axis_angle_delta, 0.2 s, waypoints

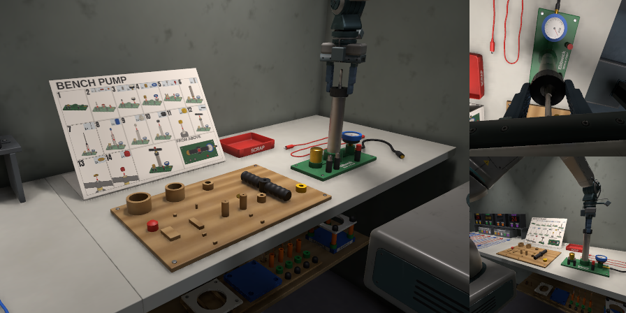R 601 -238 214, 0 0 -100, -94 -33 0, 49. Base. Camera -61 591 386, 77 -54 -34, -58 -81 0

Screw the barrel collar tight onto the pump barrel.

position: 0.0 0.1 -0.2; rotation: 0.00 0.00 -1.00 5.4; gripper: 3.8
base: 0.0 0.0 0.0
